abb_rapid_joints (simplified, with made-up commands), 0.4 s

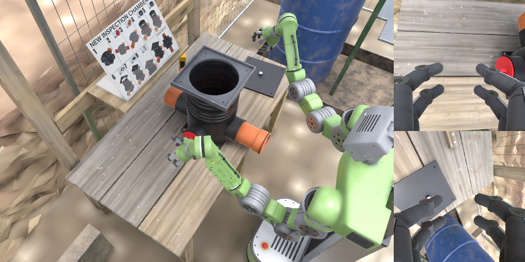R joints 34 61 24 57 59 -139 40, 655 -553 366, 51 -23 -83, 80 -23 55, 43, tips 18 -30 146, 18 29 146, -18 30 146, -18 -30 146. L joints 3 16 83 39 54 -130 137, 662 200 311, 57 -8 -82, -3 -100 8, 45, tips 19 30 147, 18 -31 146, -18 -31 147, -18 31 147. Torso joints 462. Base. Camera 233 708 1474, 30 -46 -83, -84 -54 0
T_ROB_R: MoveAbsJ [33.8,61.4,23.5,57.2,58.9,-139.0,40.4], v10, fine, tool0;
T_ROB_R: g_MoveTo 43.4;
T_ROB_R: Set_thumb [18.1,-30.1,146.3];
T_ROB_R: Set_index [18.4,29.3,146.3];
T_ROB_R: Set_middle [-18.4,29.8,146.1];
T_ROB_R: Set_ring [-18.4,-29.6,146.2];
T_ROB_L: MoveAbsJ [3.1,15.5,83.0,39.4,53.5,-129.8,137.1], v10, fine, tool0;
T_ROB_L: g_MoveTo 45.4;
T_ROB_L: Set_thumb [18.6,30.4,146.5];
T_ROB_L: Set_index [18.4,-31.0,146.4];
T_ROB_L: Set_middle [-18.4,-30.9,146.6];
T_ROB_L: Set_ring [-18.4,30.9,146.6];
Set_torso [461.7];
Set_base [0.0,0.0,0.0];

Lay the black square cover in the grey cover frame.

T_ROB_R: MoveAbsJ [35.0,55.5,16.9,66.0,47.6,-127.8,14.0], v200, fine, tool0;
T_ROB_R: g_MoveTo 43.8;
T_ROB_R: Set_thumb [18.1,-30.3,146.3];
T_ROB_R: Set_index [18.4,30.0,146.2];
T_ROB_R: Set_middle [-18.4,30.0,146.1];
T_ROB_R: Set_ring [-18.4,-29.9,146.2];
T_ROB_L: MoveAbsJ [3.1,15.8,82.8,39.2,53.4,-129.7,137.0], v10, fine, tool0;
T_ROB_L: g_MoveTo 45.6;
T_ROB_L: Set_thumb [18.6,29.7,146.8];
T_ROB_L: Set_index [18.4,-31.4,147.1];
T_ROB_L: Set_middle [-18.4,-30.8,146.4];
T_ROB_L: Set_ring [-18.4,30.8,146.7];
Set_base [0.1,0.1,0.0];
